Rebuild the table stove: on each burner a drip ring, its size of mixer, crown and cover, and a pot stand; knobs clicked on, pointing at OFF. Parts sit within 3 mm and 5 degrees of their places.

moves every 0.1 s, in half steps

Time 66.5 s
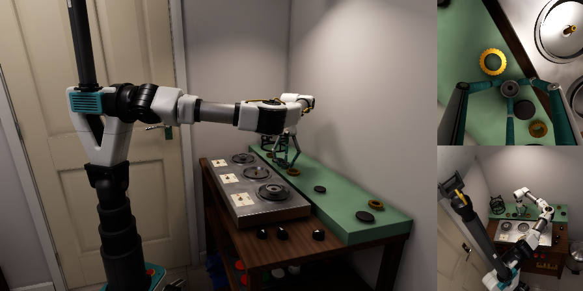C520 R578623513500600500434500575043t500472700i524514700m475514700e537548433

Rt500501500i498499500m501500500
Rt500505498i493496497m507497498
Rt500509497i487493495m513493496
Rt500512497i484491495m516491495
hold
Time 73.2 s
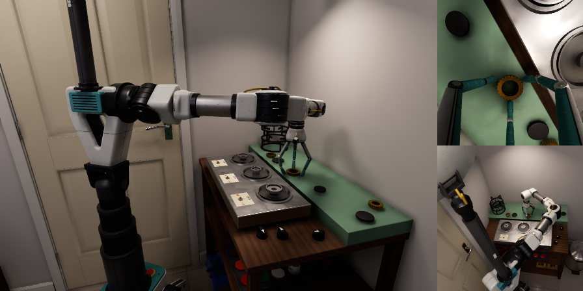C520 R583625496500600500434500575070t500458699i536521699m464521699e535538421

hold
Rt500505500i496497500m504497500
Ri496497500m504497500
Rt500505500i496498500m504498500
Rt500505500i496498500m504498500
Rt500505500i496498500m504498500
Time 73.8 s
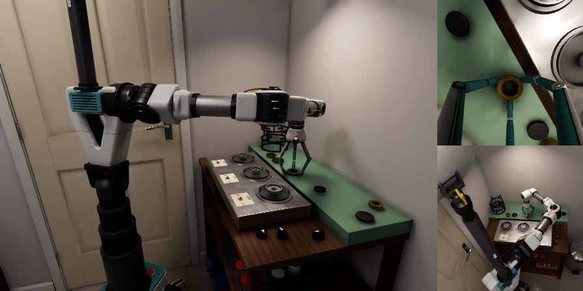C520 R583625496500600500434500575058t500465700i531518700m469518699e535538421

Rt500506500i496498500m504498500
Rt500501500i499500500m501500500
Rt500505499i493496499m506496499
Rt500510497i488492497m512492497
Rt500513497i484490496m516490496
R498490499
R498478499m515491496
R496456499
R495434496
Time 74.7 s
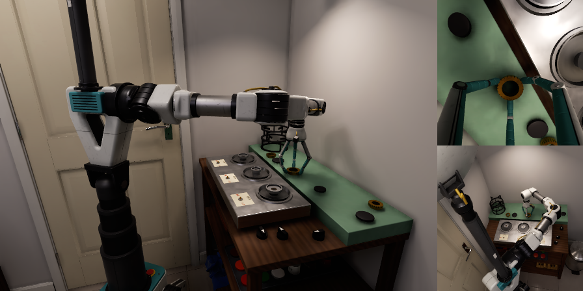C520 R583623496500600500434500575054t500467699i530517700m471517699e535537420

R485420482
R470416458
R451430433e470426433
R437454413e456412417
R428476401e447412414
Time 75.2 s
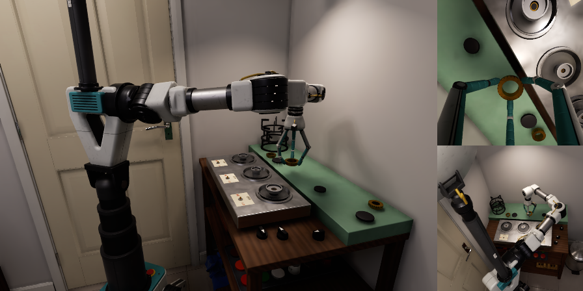C520 R577609487500600500434500575054t500467699i530517700m471517699e530525410

R425490398e440416416
R424496396
R424496396
R424498396
R423496398
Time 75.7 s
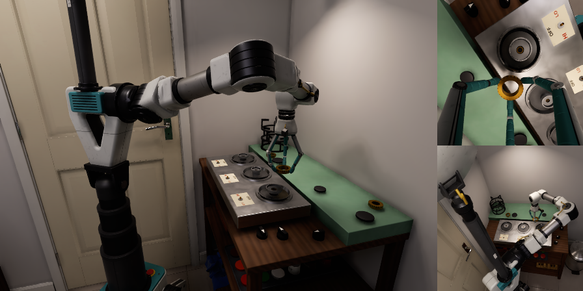C520 R562608466501600500434500575054t500467699i530517700m471517699e516507393

R429502404e428462437
R439510418m516492496e438476447
R454518438e458492462
R471524461
R484522480
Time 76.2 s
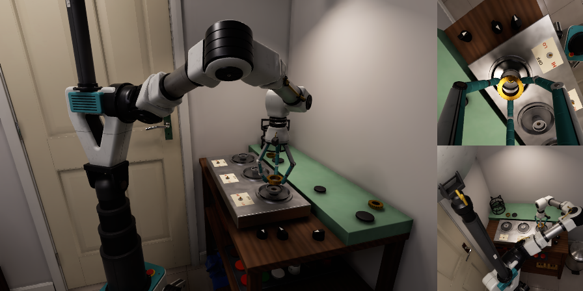C520 R550611450500600501434500575054t500468699i530517700m471517699e503501382

hold
hold
hold
hold
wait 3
R499498502t500511498i484491496m515491496
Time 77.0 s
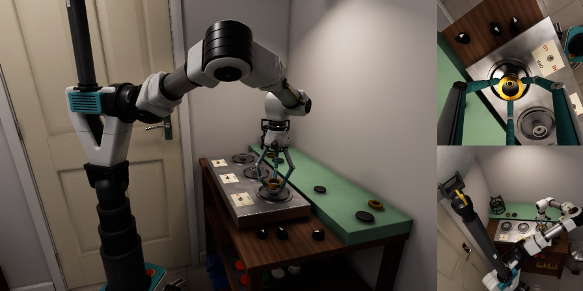C520 R550613449500600500434500575054t500468699i530517700m471517699e503501382

hold
hold
R497496501
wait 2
R496498499
R496502499
R496508499
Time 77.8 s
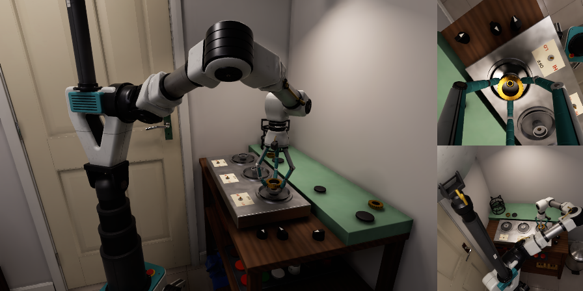C520 R550614449500600500434500575054t500467699i530517700m471517699e504501382

R498512499
R498512499
R497510501
hold
hold
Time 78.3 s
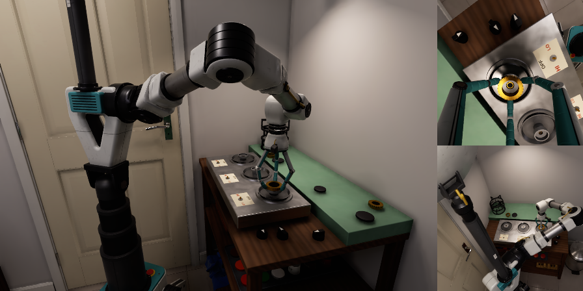C520 R550616449500600500434500575054t500467699i530517700m471517699e505502383

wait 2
R498496499t500505499i492496498m508496498
R498494499t500499500i500500501m500500501
R498492499i501500500m499500500
R498490499t500499500i501500500m499501500
R498480499t500498500i501501499m499501499
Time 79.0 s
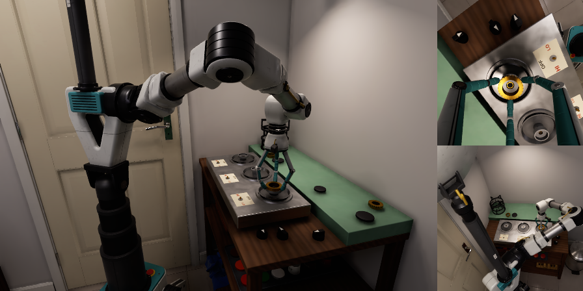C520 R550616449500600500434500575058t500466699i531518700m469518700e504502383

R497470501t500497500i502501500m498501500
R497458501t500495500i504502500m496502500
R496454501t500496500i503502500
R496464499t500497500m498501500
R498478499
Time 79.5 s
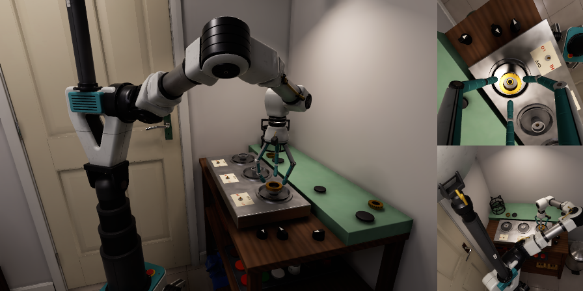C520 R550609449500600500434500575068t500460699i535521700m465520699e502499382

hold
hold
hold
hold
B497497500
